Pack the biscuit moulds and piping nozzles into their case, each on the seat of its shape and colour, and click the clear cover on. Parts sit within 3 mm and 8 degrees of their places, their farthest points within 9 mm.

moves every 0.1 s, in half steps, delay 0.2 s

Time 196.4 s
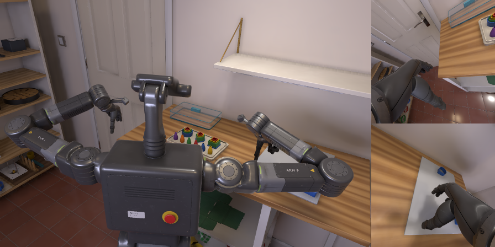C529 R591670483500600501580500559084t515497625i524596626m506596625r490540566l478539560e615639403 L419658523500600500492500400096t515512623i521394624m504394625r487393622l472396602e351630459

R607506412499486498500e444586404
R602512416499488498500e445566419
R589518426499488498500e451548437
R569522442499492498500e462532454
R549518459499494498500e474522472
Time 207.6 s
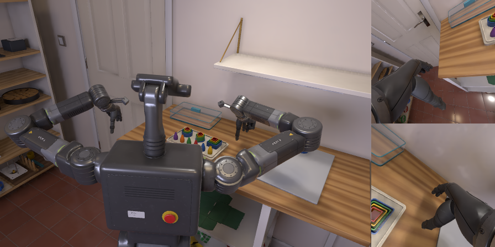C529 R575669527500600500557500582084t515497625i524596625m506597626r490541566l479540559e605618443 L418658523500600500492500400096t515512623i521394624m504394625r487393622l472396602e351630459

R632500491e521528446
R632500491e516526455
R635500491e510516464
R635502491
R632502491502498499500
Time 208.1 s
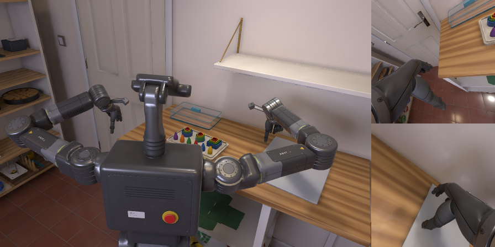C529 R610670525500600500557500582084t515497625i524596625m506597626r490541566l478539560e612626428 L418658523500600500492500400096t515512623i521394624m504394625r487393622l472396602e351630459

R628508492
R614514493
R596518494
R570518496
R546514497
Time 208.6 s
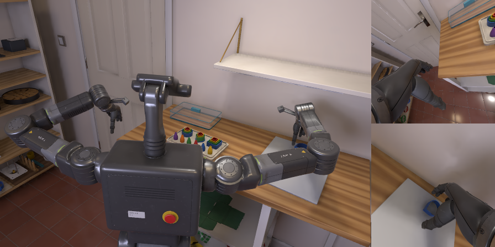C529 R642673523499600500556500583084t515497625i524596625m506597626r490541566l478539560e613629425 L419658523500600500492500400096t515512623i521394624m504394625r487393622l472396602e351630459

R522506498
hold
hold
hold
hold
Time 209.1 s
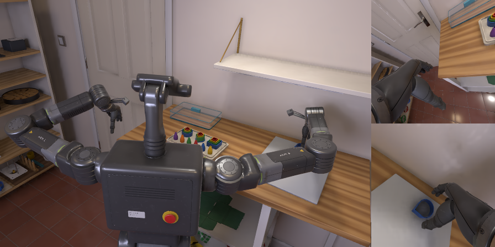C529 R651676523500600500556500583084t515497625i524596625m506597626r490541566l478539560e613629428 L419658523500600500492500400096t515512623i521394624m504394625r487393622l472396602e351630459

hold
R496496501
hold
R494496499
hold
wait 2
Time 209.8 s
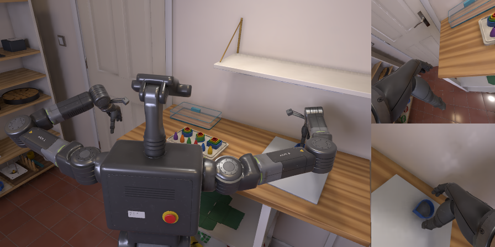C529 R650676523500600500556500583084t515497625i524596625m506597626r490541566l478539560e613629428 L419658523500600500492500400096t515512623i521394624m504394625r487393622l472396602e351630459

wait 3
R499514498t500505500i500494500m500495500
R499530498t500510500i500489500m500489500
R500538497t500511500i500488500m500488500e502504499
R499532498t500510500i500490500m500488500
R499522498t500508500i500495500m500495500
R497512500t500503500i500497500m500496500
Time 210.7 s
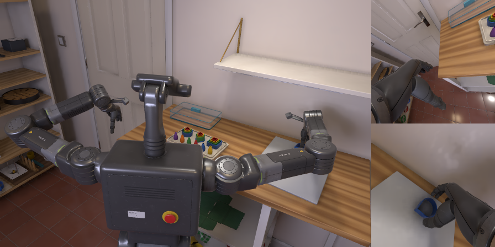C529 R650680523500600500556500583070t515504625i524588625m506589626r490541566l478539560e613630428 L419658523500600500492500400096t515512623i521394624m504394625r487393622l472396602e351630458

Rt500499500m500499500
Rt500504500i499496500m500496499r500500499l501500499
Rt500511499i499494499m500494498r500500497l501500497
Rt501515499i499494500m500494499
Rr500500497l501501497
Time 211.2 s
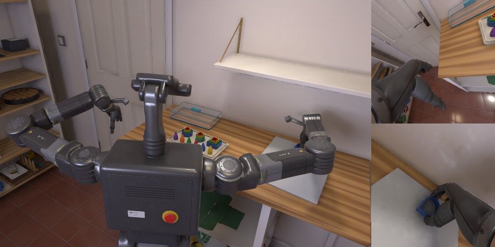C529 R651684523500600500556500583056t515510625i524581625m506581625r490541566l478539560e613631428 L419658523500600500492500400096t515512623i521394624m504394625r487393622l472396602e351630458

Rt501515498i499492499m500492499r500500497l501501497
hold
Rt500512499r500500497l500500498
R499498498t500510499i500494499m500494499r500501497l500500498
Rt500507500i500496500m500496500l500500498
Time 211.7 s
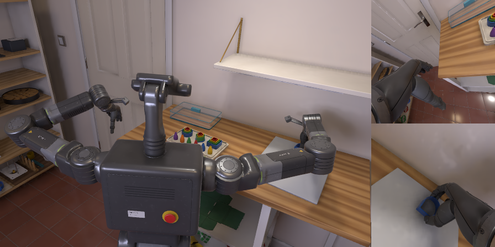C529 R651684523500600500556500583052t515512624i524579625m506579625r490540561l479540555e613631428 L419658523500600500492500400096t515512623i521394624m504394625r487393622l472396602e351630458

Rt500505500i500498500m500497500r500501498l500501498
R497486500t500504500m500498500l500501500
R497468500t500504500i500498500r500500501l500500501
R497446500500498500500t500506499r500500502l500500502
R494428499500496500500t501510499i499496500m500496499r500500501l500500501
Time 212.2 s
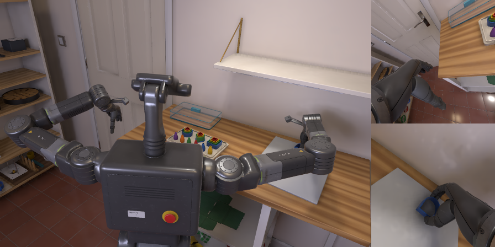C529 R651684523500600500556500583053t515510625i524579625m506579626r490541558l478540552e613631428 L419658523500600500492500400096t515512623i521394624m504394625r487393622l472396602e351630458

R480428500500494500500t501512499i499495500m500495499r500501498l500501499
R462446504500492500500t501510500
R438468508500490500500t500508500l501501498
R413484512500486500500t500507500i500496499m500496499e500494490
R390496515500480500500t500505499i500497499m500497499l501500500e501492494
